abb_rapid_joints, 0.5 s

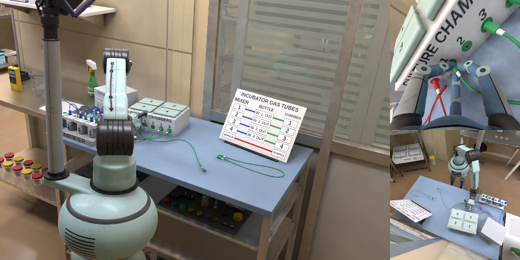R joints -34 54 100 52 -46 143, 618 270 37, 86 -7 -50, -51 -21 -84, 8, tips 0 -11 143, 9 8 145, -9 8 146. Torso joints 313. Base. Camera -1013 -704 897, 84 35 -42, 41 -91 5
MoveAbsJ [-34.1,54.0,99.7,51.8,-45.6,143.2], vmax, fine, tool0;
g_MoveTo 7.7;
Set_thumb [0.0,-11.3,143.3];
Set_index [8.9,7.7,145.5];
Set_middle [-9.2,8.3,145.8];
Set_torso [313.5];
Set_base [0.0,0.0,0.0];

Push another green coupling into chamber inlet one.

MoveAbsJ [-33.4,54.8,97.7,52.1,-44.5,142.1], vmax, fine, tool0;
g_MoveTo 7.8;
Set_thumb [0.0,2.6,135.4];
Set_index [-13.9,-7.8,128.4];
Set_middle [14.1,-8.6,127.7];
Set_base [0.2,0.0,0.0];
